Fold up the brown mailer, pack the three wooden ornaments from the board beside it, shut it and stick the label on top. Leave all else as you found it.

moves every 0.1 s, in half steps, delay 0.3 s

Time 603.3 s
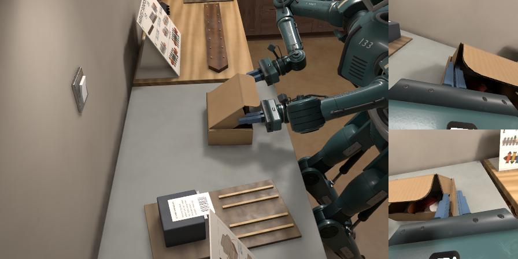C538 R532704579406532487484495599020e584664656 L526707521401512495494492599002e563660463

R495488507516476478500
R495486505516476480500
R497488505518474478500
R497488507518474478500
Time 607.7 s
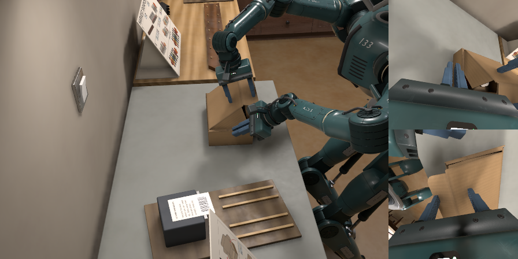C538 R529693535525597500403525501068e563635593 L521707506432566531508465593006e589645425

L467506497512512471500e482518510
L466512501512514469500e471540517
L463518510512514469500e463546527
L461520519513516468500
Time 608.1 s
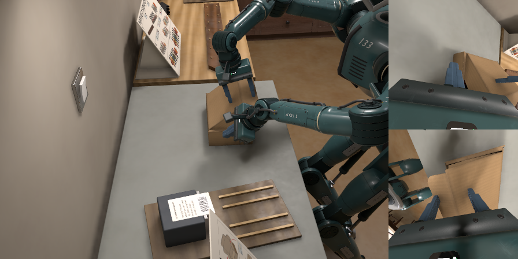C538 R529693535525597500403525501068e563635593 L513708504452576544508454588000e588641427

L457524528513516468500
L455528537512514469500
L458532552512512471500
L462536570511510475500
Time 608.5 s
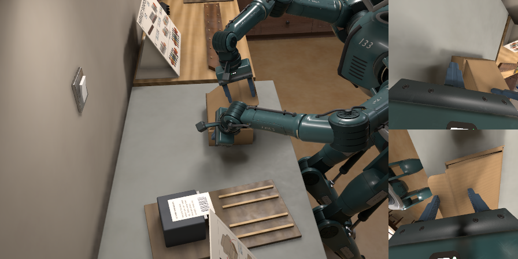C538 R529693535525597500403525501068e563635593 L504711507477580556505443582000e580650433

L476536585507506484500
L492532596e474518577
L499520568
L499506525
